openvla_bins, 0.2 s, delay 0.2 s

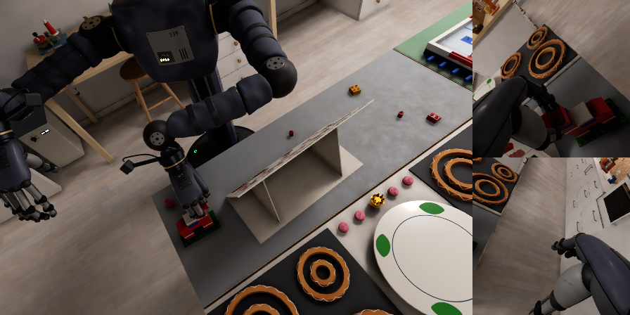R -417 74 598, 17 53 83, 29 78 -56, 96, tips 15 -12 123, 21 106 124, 4 106 125, -13 107 122, -28 104 102. L -112 133 724, 18 54 83, -45 -70 55, 25, tips 15 -25 124, 23 -66 125, 6 -66 125, -10 -43 56, -22 -42 51. Base. Camera 796, -17 -54 -83

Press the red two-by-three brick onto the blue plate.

128 128 128 128 128 128 255 128 128 128 128 128 128 128 128 128 128 128 128 128 128 128 129 131 133 129 127 126 29 128 128 128 128 128 128 128 128 128 128 128 128 128 128 128 128 128 128
